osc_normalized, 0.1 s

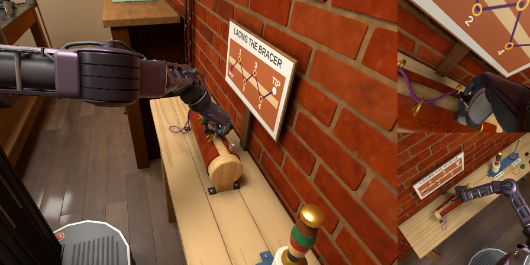R 612 -103 114, -2 -1 -100, 95 -31 -1, 8, tips 14 25 91, 14 55 91, 5 36 62, -8 34 55, -18 33 50. Base. Camera 399 -661 568, 22 77 -60, 96 -27 1

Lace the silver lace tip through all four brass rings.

[0.006, -0.007, -0.003, 0.000, 0.000, 0.000, 0.88, -0.005, 0.024, 0.000, 0.000, -0.030, 0.001, 0.000, 0.000, 0.000, 0.000, 0.000, 0.000, 0.000, 0.000, 0.000, 0.000, 0.000, 0.000]
